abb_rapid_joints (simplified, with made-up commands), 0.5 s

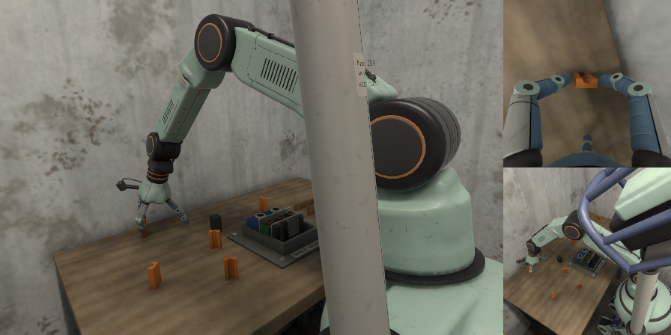R joints -10 49 78 14 25 49, 646 156 39, 31 19 -93, 63 -78 5, 101, tips 0 -34 146, 25 15 147, -97 56 127. Torso joints 275. Base. Camera -226 421 397, 77 -59 -24, -62 -78 -6
MoveAbsJ [-10.4,49.2,78.4,14.5,25.4,48.6], v10, fine, tool0;
g_MoveTo 100.8;
Set_thumb [0.0,-34.1,146.0];
Set_index [25.2,14.7,146.5];
Set_middle [-96.8,56.2,127.3];
Set_torso [274.7];
Set_base [0.0,0.0,0.0];

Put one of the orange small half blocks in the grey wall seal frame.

MoveAbsJ [-10.4,48.3,78.6,14.1,25.9,49.0], v10, fine, tool0;
g_MoveTo 101.4;
Set_thumb [0.0,-32.1,146.4];
Set_index [27.4,16.3,146.8];
Set_middle [-97.0,55.7,127.4];
Set_base [-0.1,0.0,0.0];
